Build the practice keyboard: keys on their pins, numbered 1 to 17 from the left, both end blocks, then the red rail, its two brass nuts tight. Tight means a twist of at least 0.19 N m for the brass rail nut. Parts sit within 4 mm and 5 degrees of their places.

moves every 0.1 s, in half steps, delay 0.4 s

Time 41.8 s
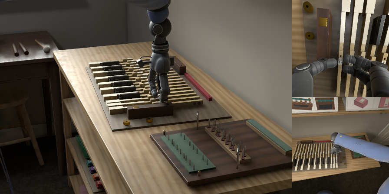C522 R512666662500600501476499597015t500480661i515517660m485517660e465539573

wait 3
R499500502
R499506502e503502505
R498512500
R496514501
R496512501
R496512501t500504500i500496500m500496500
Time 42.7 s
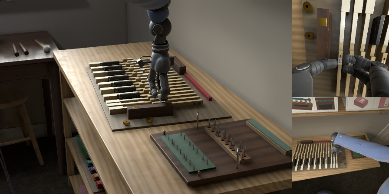C522 R512667662500600501476499597014t500481659i515517660m485517660e466538574

Rt500505500i500495500m500495500
R498512499i500495500m500495500
Rt500504501i500495500m500495500
Rt500503501i500495500m500495500
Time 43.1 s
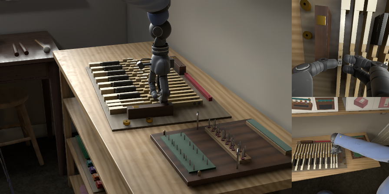C522 R512669662500600500476500597014t500481658i515517660m485517660e466539575

Rt500503502i500495500m500495500
Rt500503502
Rt500499501i500499499m500499499
Rt500500501i500497499m500497499
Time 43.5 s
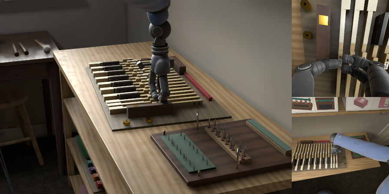C522 R512669662500600499476501597003t500487657i515512660m485512660e466539576

Rt500502499i500495498m500495498
Rt500505498i500494497m500494497
Rt500502499i500496498m500496498
Rt500498502i500501500m500501500
